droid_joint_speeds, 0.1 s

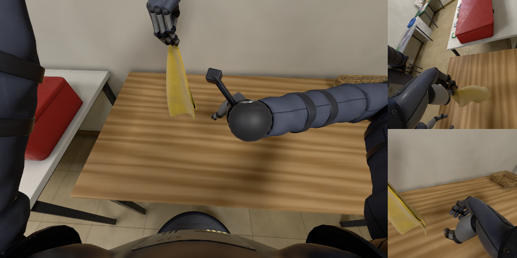R joints 84 36 -88 140 39 -107 150, 449 -81 212, 37 41 -84, 74 -68 0, 36, tips 15 22 124, 21 73 125, 4 73 125, -12 73 121, -27 75 110. L joints 130 -10 -140 44 144 -115 156, 561 56 385, 9 -13 -99, 55 -82 16, 0, tips 15 -53 119, 24 -59 126, 3 -56 125, -13 -51 122, -27 -54 109. Torso joints 683. Base. Head 0 55. Camera 122 -1 583, 57 0 -82, 0 -100 0

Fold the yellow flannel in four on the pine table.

[-0.04, -0.53, -0.08, -0.22, -0.07, -0.42, 0.53, 0.69, 0.000, 0.000, 0.000, 0.000, 0.000, 0.000, 0.000, -0.014, 0.000, 0.000, -0.010, 0.000, 0.000, -0.017, 0.000, 0.01, -0.02, 0.00, -0.05, 0.00, -0.04, -0.01, 1.00, 0.000, 0.000, 0.000, 0.000, 0.000, 0.000, 0.000, 0.000, 0.000, 0.000, 0.000, 0.000, 0.000, 0.000, 0.000, -0.014, 0.000, 0.000, 0.00, 0.00, 0.00]
